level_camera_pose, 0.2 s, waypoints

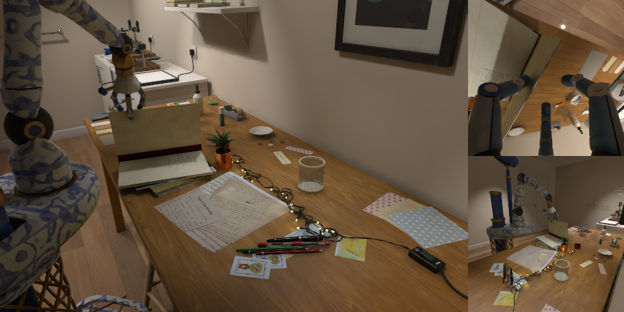R -391 371 1243, -12 95 30, -24 -32 91, 58, tips 0 -37 147, 32 18 147, -32 18 146. Camera 1349, -2 42 91, 100 4 0
R402593561488595530476468591058t500500500i500500500m500500500

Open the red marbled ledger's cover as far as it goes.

R394594565494596529473471592057i501500500
